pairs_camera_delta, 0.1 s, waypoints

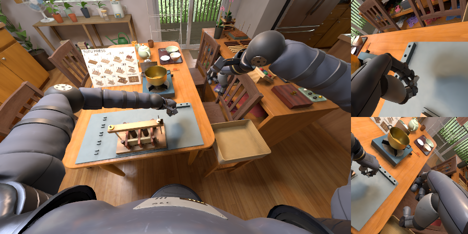R 157 -118 487, 0 59 81, -35 -76 55, 22, tips 17 21 106, 17 73 108, 6 44 74, -10 40 66, -21 39 60. L -26 -24 756, 0 59 81, -55 68 -49, 9, tips 16 -33 124, 25 -56 125, 6 -57 126, -10 -41 56, -22 -41 51. Base. Camera 701, 0 -59 -81

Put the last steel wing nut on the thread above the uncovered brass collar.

R: position x=+1 y=+0 z=+1 rotation rx=+0.1 ry=-0.2 rz=-0.5 grip=+1 thumb thumb_x=+0 thumb_y=-1 thumb_z=+1 index index_x=+0 index_y=+1 index_z=+0 middle middle_x=+0 middle_y=+0 middle_z=+0 ring ring_x=+0 ring_y=+0 ring_z=+0 little little_x=+0 little_y=+0 little_z=-1 | L: position x=-89 y=-10 z=-41 rotation rx=-0.7 ry=-11.8 rz=-15.5 grip=-9 thumb thumb_x=+0 thumb_y=-15 thumb_z=-5 index index_x=-3 index_y=+7 index_z=-3 middle middle_x=+0 middle_y=+8 middle_z=-4 ring ring_x=+0 ring_y=-2 ring_z=-1 little little_x=+0 little_y=+0 little_z=+0 | base forward=+0 left=+0 turn_left=+0.0
